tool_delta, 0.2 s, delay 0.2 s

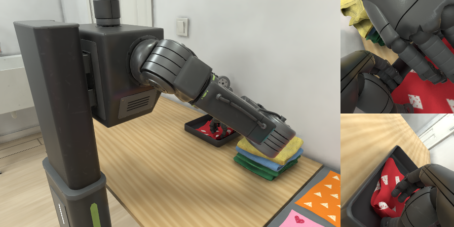R 202 518 916, -2 99 16, -65 -14 74, 33, tips 13 17 104, 18 62 105, 3 62 105, -11 62 102, -23 64 92. L 275 517 976, 0 98 19, -65 -14 75, 32, tips 13 -17 104, 18 -62 105, 4 -62 105, -10 -62 102, -23 -64 92. Base. Camera 1311, 0 42 91, 100 1 0

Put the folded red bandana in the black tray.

R498504482t500500500i500500500m500500500r500500500l500499500 L499505483500500500501t500500500i500499500m500500500r499500500l500501500 B500500500
